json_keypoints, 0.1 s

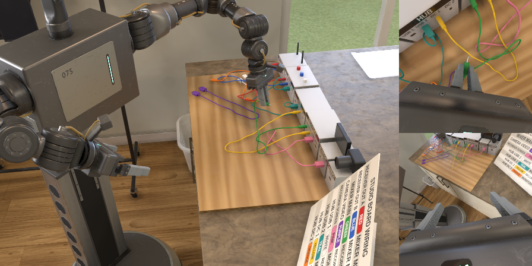R 432 -142 358, 4 75 -66, 100 -6 0, 110. L 378 560 112, 26 -2 -97, -2 -100 1, 11. Base. Camera 1078 -602 1028, -52 59 -62, 77 63 -6
{"right": {"points": [427.1, -232.3, 436.9, 367.6, -138.5, 357.7, 497.4, -146.3, 357.5]}, "left": {"points": [347.0, 562.2, 228.3, 377.5, 544.8, 112.5, 378.1, 575.7, 112.2]}, "base": [0.0, 0.0, 0.000]}

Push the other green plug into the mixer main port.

{"right": {"points": [427.2, -232.5, 436.9, 367.7, -138.7, 357.7, 497.5, -146.6, 357.5]}, "left": {"points": [334.1, 618.3, 228.2, 367.7, 616.6, 112.2, 357.6, 642.4, 112.2]}, "base": [-0.1, 0.0, 0.000]}
